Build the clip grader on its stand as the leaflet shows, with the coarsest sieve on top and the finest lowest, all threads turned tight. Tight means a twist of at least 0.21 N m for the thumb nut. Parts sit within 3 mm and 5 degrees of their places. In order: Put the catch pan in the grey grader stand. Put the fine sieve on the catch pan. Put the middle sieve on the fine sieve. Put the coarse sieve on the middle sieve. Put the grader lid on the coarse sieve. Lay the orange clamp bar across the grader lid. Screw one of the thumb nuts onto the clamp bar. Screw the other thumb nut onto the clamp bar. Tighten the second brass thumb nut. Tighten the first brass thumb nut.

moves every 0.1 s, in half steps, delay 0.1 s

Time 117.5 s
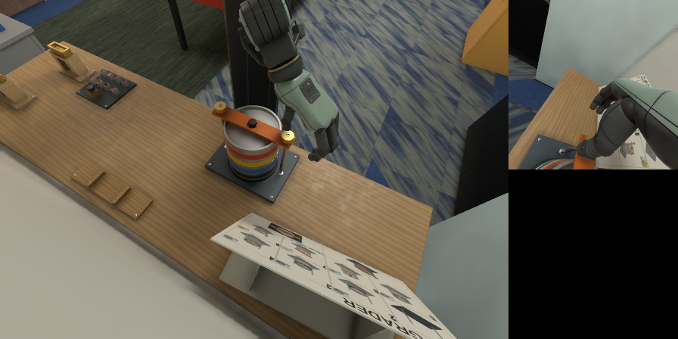C560 R533612335499600500576501435074t523502648i527595650m505596650r484596646e514595425

R493502459t498516500
R474502463t493516500
R457502480t490511500
R451502499t488502500
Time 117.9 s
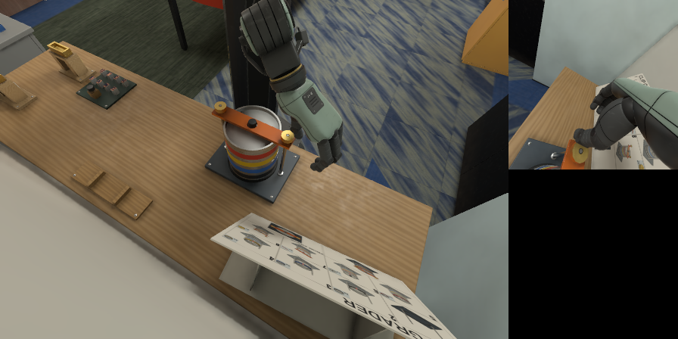C560 R532611329500600500575501434052t531524648i527595650m505596650r484596646e513593421

R458502521t486494500
R473502537t486485501
R496502544t492479502
R517504541t499480502
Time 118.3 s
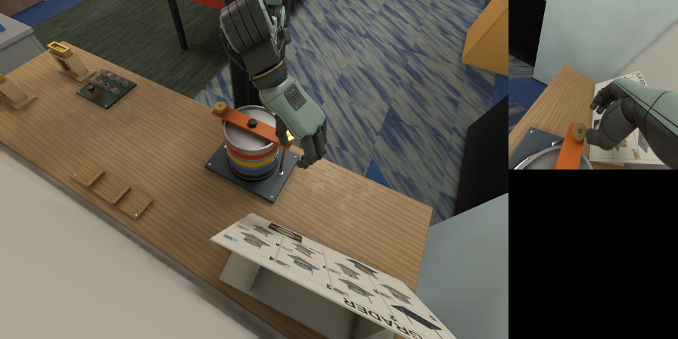C560 R525611332500600499576500435048t510528646i527595650m505596650r484596646e511594423

R533506524t504486501
R542506504t508494501
R537504484t511500502
R528504469t512508502
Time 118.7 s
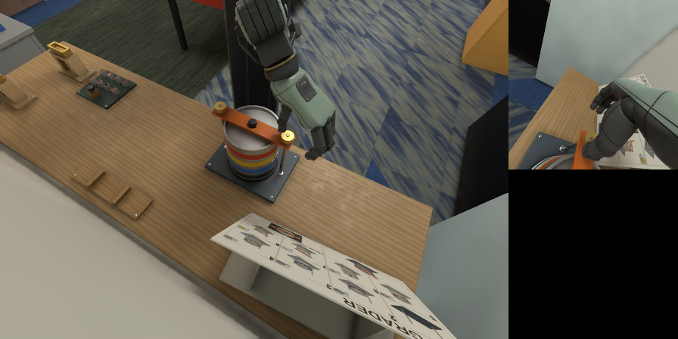C560 R531611336499600500576501435074t511502648i527595650m505596650r484596646e513595427

R509504461t508514501
R493504457t503521501
R477506466t497525500
R464508479t491528500
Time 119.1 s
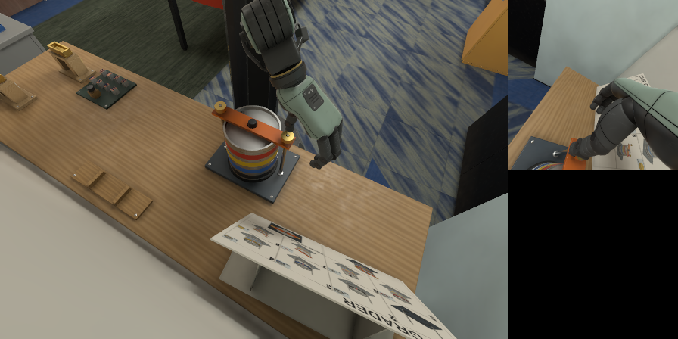C560 R531611330499600502575502434076t535500648i527595650m505596650r484597646e513593420

R460510497t486529499
R465510510t482527499
R481510520t477524498
R496512526t479520498
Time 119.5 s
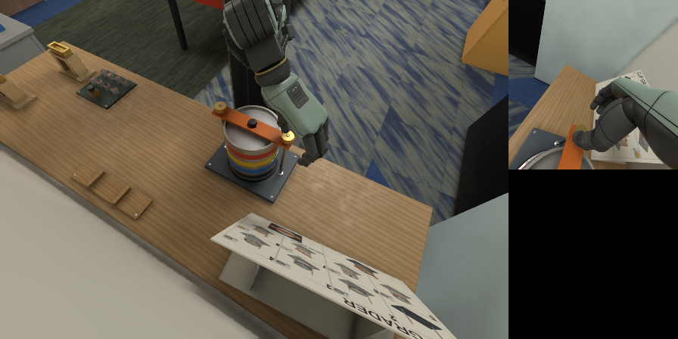C560 R525610333499600501575502434058t530518648i527595650m505596650r484597646e511593422

R498516524t485514498
R492518519t490507499
R486518517t494502500
R482518516t497495501
